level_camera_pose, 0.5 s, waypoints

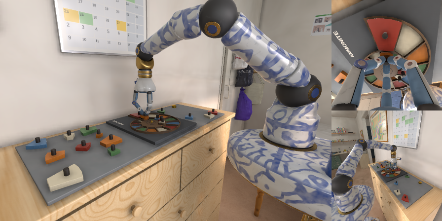R -87 203 711, -1 100 -2, 100 1 3, 7, tips 0 -12 146, 9 5 146, -11 5 146. Base. Camera 266, 0 27 96, 100 -2 0
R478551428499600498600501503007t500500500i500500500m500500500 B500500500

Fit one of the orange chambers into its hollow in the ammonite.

R478552428497600496600503503000t500507497i492495496m510494494
